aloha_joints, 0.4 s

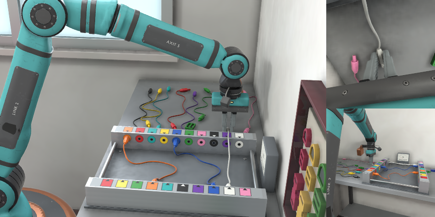R joints -11 16 96 0 68 -80, 785 135 14, 0 0 -100, -100 -2 0, 12. Camera 710 -1122 651, -10 91 -41, 99 11 0
[-0.184, 0.276, 1.668, -0.001, 1.189, -1.403, 0.11]

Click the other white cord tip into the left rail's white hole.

[-0.161, 0.247, 1.573, -0.001, 1.313, -1.427, 0.00]
